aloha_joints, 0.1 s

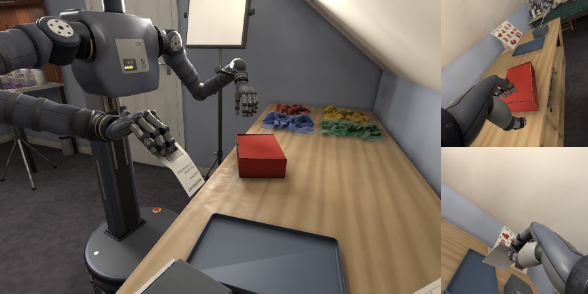R joints 43 78 -78 126 -51 -48 120, 533 -274 970, 80 13 -59, 58 10 81, 0, tips 15 38 124, 21 49 125, 4 51 124, -12 47 121, -28 49 109. L joints -3 42 12 126 71 -77 -14, 424 264 913, 5 -21 -98, -78 60 -17, 62, tips 15 -8 125, 21 -85 125, 4 -86 125, -13 -86 122, -28 -88 109. Torso joints 682. Base. Camera 885 -629 1177, -49 78 -39, 85 53 0
[-0.058, 0.729, 0.214, 2.197, 1.237, -1.348, -0.245, 0.65, 0.015, -0.008, 0.125, 0.021, -0.085, 0.125, 0.004, -0.086, 0.125, -0.013, -0.086, 0.122, -0.028, -0.088, 0.109, 0.748, 1.355, -1.358, 2.206, -0.888, -0.840, 2.087, 0.00, 0.015, 0.038, 0.124, 0.021, 0.049, 0.125, 0.004, 0.051, 0.124, -0.012, 0.047, 0.121, -0.028, 0.049, 0.109, 0.682, 0.000, 0.000, 0.000]

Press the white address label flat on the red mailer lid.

[-0.008, 0.749, 0.175, 2.176, 1.222, -1.369, -0.225, 0.65, 0.015, -0.008, 0.125, 0.021, -0.086, 0.125, 0.004, -0.086, 0.125, -0.013, -0.086, 0.122, -0.028, -0.088, 0.109, 0.754, 1.201, -1.366, 2.206, -0.881, -0.865, 1.975, 0.01, 0.016, 0.043, 0.122, 0.020, 0.045, 0.123, 0.004, 0.049, 0.123, -0.012, 0.047, 0.121, -0.028, 0.049, 0.109, 0.682, 0.000, 0.000, 0.000]
